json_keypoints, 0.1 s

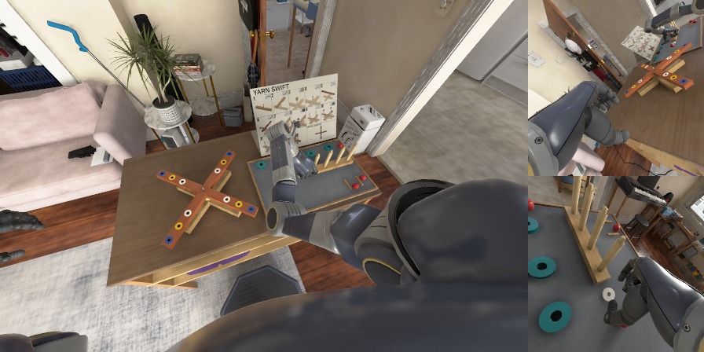R 470 -325 39, 8 -10 -99, -77 -64 0, 25, tips 17 19 106, 16 74 107, 6 44 74, -10 40 66, -22 39 59. L 382 473 244, 26 -31 -91, -58 70 -41, 56, tips 15 -11 125, 21 -82 126, 4 -82 125, -13 -83 122, -27 -84 109. Base. Head -19 56. Camera 100 -21 670, 53 -18 -83, -32 -95 0
{"right": {"points": [459.6, -313.7, 158.3, 487.0, -310.8, 39.4, 452.5, -339.6, 39.2], "thumb": [16.7, 19.1, 106.4], "index": [16.4, 74.5, 107.3], "middle": [5.8, 43.7, 74.2], "ring": [-10.0, 40.2, 66.4], "little": [-21.5, 39.0, 59.5]}, "left": {"points": [350.1, 510.3, 353.7, 359.6, 499.3, 228.6, 404.0, 445.8, 259.9], "thumb": [15.0, -11.0, 124.7], "index": [21.1, -82.4, 125.7], "middle": [4.2, -82.1, 125.2], "ring": [-12.6, -82.8, 121.8], "little": [-27.0, -84.3, 109.0]}, "base": [0.0, 0.0, 0.000], "head": [-0.329, 0.976]}

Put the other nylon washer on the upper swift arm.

{"right": {"points": [460.1, -313.8, 141.3, 487.5, -310.8, 22.4, 452.8, -339.6, 22.2], "thumb": [16.5, 19.4, 106.5], "index": [16.4, 74.6, 107.7], "middle": [6.0, 43.7, 74.5], "ring": [-10.8, 40.3, 65.9], "little": [-21.3, 39.0, 59.4]}, "left": {"points": [350.1, 510.3, 353.8, 359.6, 499.3, 228.7, 404.0, 445.8, 260.0], "thumb": [14.9, -11.1, 124.7], "index": [21.1, -82.7, 125.6], "ring": [-12.6, -83.0, 121.8], "little": [-27.0, -84.5, 109.0]}, "head": [-0.327, 0.975]}
